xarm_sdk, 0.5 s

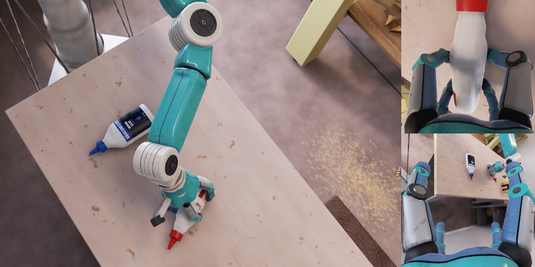R 431 -103 316, -9 82 -56, 98 16 8, 126, tips 0 -73 123, 72 0 123, 0 72 123, -72 0 123. L 585 502 33, 12 36 -92, 48 -84 -27, 58, tips 0 39 123, 31 0 122, 0 -33 122, -37 0 123. Camera 860 553 1209, -35 -5 -93, -16 99 1
right.set_servo_cartesian([431.3, -102.9, 315.9, 172.0, -55.6, 105.8])
right.set_gripper_position(850)
right.move_thumb(0.0, -72.5, 123.2)
right.move_index(72.4, 0.0, 123.3)
right.move_middle(0.0, 72.4, 123.3)
right.move_ring(-72.4, 0.0, 123.3)
left.set_servo_cartesian([585.4, 502.1, 32.6, -163.8, -15.6, 25.3])
left.set_gripper_position(392)
left.move_thumb(0.0, 38.8, 122.6)
left.move_index(30.7, 0.0, 122.2)
left.move_middle(0.0, -32.8, 122.3)
left.move_ring(-36.9, 0.0, 122.9)

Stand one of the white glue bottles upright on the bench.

right.set_servo_cartesian([430.9, -103.0, 316.0, 171.9, -55.6, 105.9])
left.set_servo_cartesian([584.1, 504.8, 40.9, -166.8, -16.5, 25.4])
left.set_gripper_position(291)
left.move_thumb(0.0, 13.3, 114.1)
left.move_index(-4.6, 0.0, 104.0)
left.move_middle(0.0, 3.0, 105.3)
left.move_ring(1.8, 0.0, 105.1)
